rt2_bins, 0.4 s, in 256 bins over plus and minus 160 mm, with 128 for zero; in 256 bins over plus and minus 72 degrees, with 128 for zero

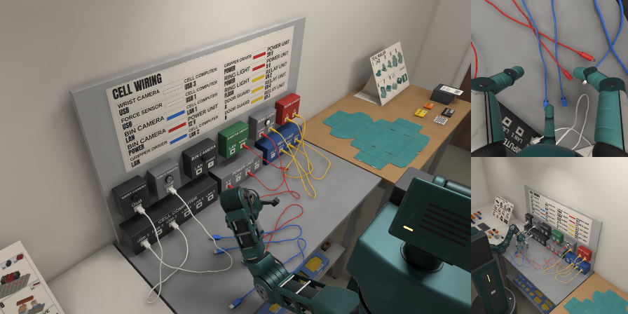R -76 -479 99, -17 -3 -99, 95 27 -17, 93, tips 0 -56 153, 46 26 153, -48 28 153. Base. Camera 512 5 976, -58 -54 -61, -69 72 1

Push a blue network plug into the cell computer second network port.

0 132 120 143 86 125 85 149 128 137 126 118 122 117 138 122 118 128 128 128
